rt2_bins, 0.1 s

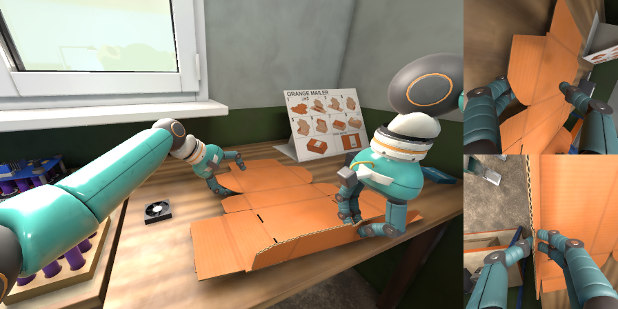R 478 -169 73, 8 4 -100, 87 48 9, 0, tips 0 -14 143, 12 1 145, -12 0 145. L 651 82 43, 49 -54 -69, 46 -51 73, 59, tips 0 39 146, 12 -38 146, -12 -37 146. Base. Head 9 24. Camera 198 15 319, 90 15 -40, 16 -99 0

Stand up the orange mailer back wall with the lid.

0 128 128 126 128 128 128 255 128 121 130 128 134 131 128 133 131 128 128 128 128 128 128 136 128 128 128 128 128 128 128 128 128 128 128 128 128 128
